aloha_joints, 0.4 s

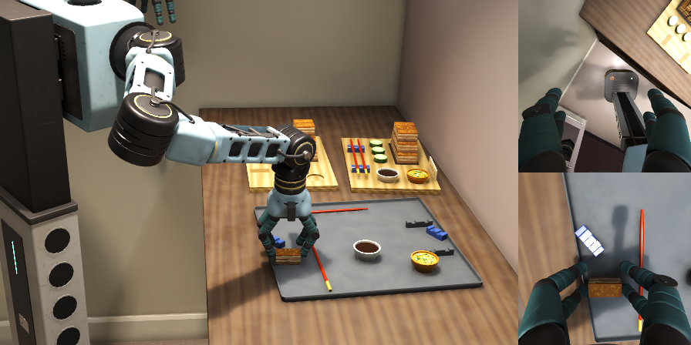R joints 95 134 -117 129 76 -71 34, 200 -470 31, 5 7 -100, 80 -60 0, 40, tips 19 -28 131, 19 28 131, -19 31 131, -19 -30 131. L joints 149 59 -118 121 -54 97 -33, 348 218 336, 0 0 -100, 0 -100 0, 112, tips 19 66 131, 19 -66 131, -19 -66 131, -19 66 131. Torso joints 733. Base. Camera -676 -1403 789, 59 69 -43, 76 -65 2
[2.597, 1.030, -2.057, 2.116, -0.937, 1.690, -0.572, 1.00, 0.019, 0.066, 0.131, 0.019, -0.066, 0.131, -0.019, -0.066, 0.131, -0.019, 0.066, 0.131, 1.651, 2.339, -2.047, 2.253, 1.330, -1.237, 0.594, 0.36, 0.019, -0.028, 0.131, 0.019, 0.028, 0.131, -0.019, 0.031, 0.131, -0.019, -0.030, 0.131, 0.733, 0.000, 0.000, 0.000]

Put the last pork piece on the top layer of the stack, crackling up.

[2.597, 1.029, -2.057, 2.116, -0.937, 1.690, -0.572, 1.00, 0.019, 0.066, 0.131, 0.019, -0.066, 0.131, -0.019, -0.066, 0.131, -0.019, 0.066, 0.131, 1.652, 2.337, -2.045, 2.251, 1.333, -1.239, 0.594, 0.36, 0.019, -0.028, 0.131, 0.019, 0.028, 0.131, -0.019, 0.028, 0.131, -0.019, -0.028, 0.131, 0.733, 0.000, 0.000, 0.000]
